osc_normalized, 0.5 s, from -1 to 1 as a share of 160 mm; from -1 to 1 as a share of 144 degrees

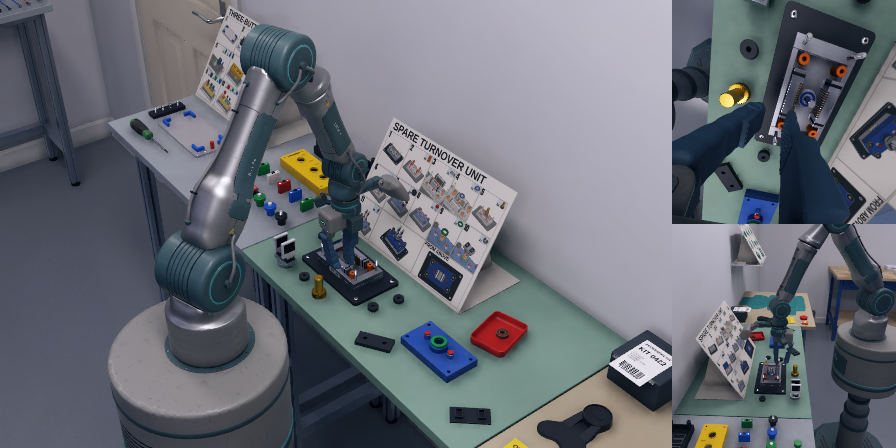R 474 45 933, 0 0 -100, 98 -21 0, 25. Base. Camera -745 -1081 2218, 59 56 -58, 68 -74 -2

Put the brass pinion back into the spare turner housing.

[-0.351, 0.087, 0.045, 0.000, 0.000, 0.000, 0.44, 0.000, 0.000, 0.000]
